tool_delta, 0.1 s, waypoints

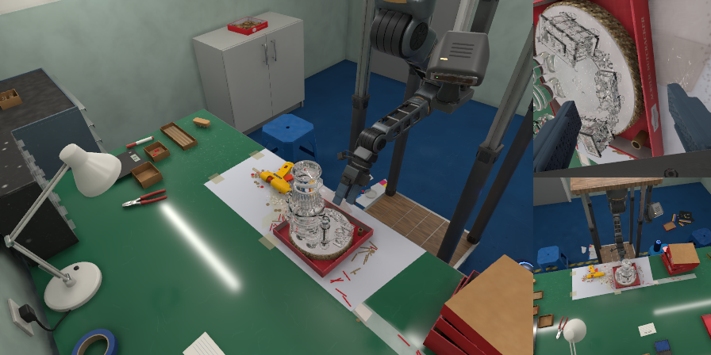R 193 855 826, -42 81 -39, 60 58 55, 85. Camera 930, -6 66 75, 100 9 0

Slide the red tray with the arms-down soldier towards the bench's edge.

R499492515491500500500
